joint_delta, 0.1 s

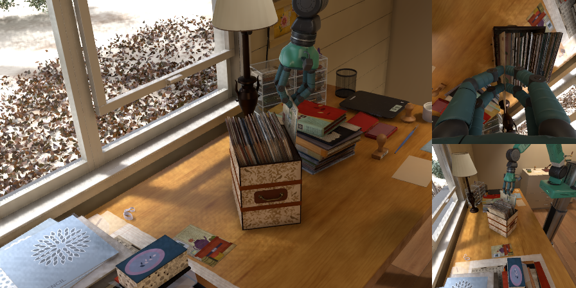R joints -21 32 96 7 43 -31, 552 212 318, 12 13 -98, 66 73 18, 0, tips 18 -5 145, 18 6 146, -18 6 145, -18 -5 145. Torso joints 868. Camera -115 1196 851, 61 -63 -48, -75 -66 -7

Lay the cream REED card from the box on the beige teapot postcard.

R500468459493574511500t500521487i500470480m500470480r500528482
